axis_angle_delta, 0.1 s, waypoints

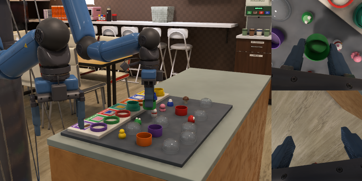R 515 -251 940, 0 0 -100, 56 83 0, 94. L 518 169 891, 1 0 -100, -46 89 -1, 46. Base. Camera 1063 -728 1226, -54 80 -27, 83 56 -1

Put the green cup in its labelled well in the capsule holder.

right position: 0.0 0.0 0.0; rotation: 0.20 -0.69 0.70 0.5
left position: -5.7 -5.6 -0.3; rotation: -0.01 0.03 -1.00 15.2; gripper: 4.4
base: -0.1 0.1 0.0
